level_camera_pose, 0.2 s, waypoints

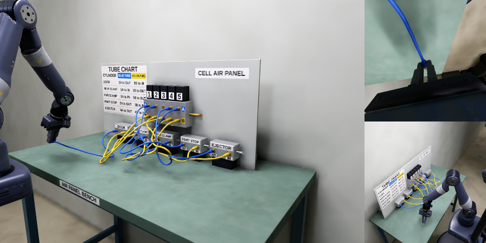R -587 308 1149, -42 89 19, -44 -1 -90, 12. Base. Camera 390, 0 20 98, 100 1 0
R353577537458589519456499410012 B500500500

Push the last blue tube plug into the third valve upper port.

R366569537464589529437499423000
